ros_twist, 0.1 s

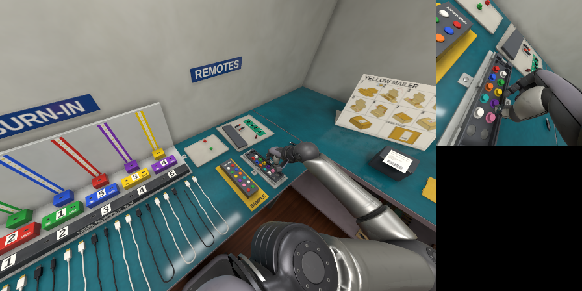R 289 -464 63, 0 0 -100, 96 -29 0, 9, tips 13 24 105, 13 55 106, 5 36 59, -8 34 53. Base. Head -36 47. Camera 113 -49 590, 55 -40 -73, -59 -81 0

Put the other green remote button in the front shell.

twist: {linear: {x: 0.230, y: 0.117, z: 0.008}, angular: {x: 0.00, y: -0.01, z: 0.71}}
gripper: {position: 0.007}
thumb: {thumb_x: 0.000, thumb_y: 0.000, thumb_z: 0.000}
index: {index_x: 0.000, index_y: 0.000, index_z: 0.000}
middle: {middle_x: 0.000, middle_y: 0.000, middle_z: 0.000}
ring: {ring_x: 0.000, ring_y: 0.000, ring_z: 0.000}
cmd_vel: {linear: {x: 0.000, y: 0.000}, angular: {z: 0.00}}
head: {pan: 0.00, tilt: 0.00}
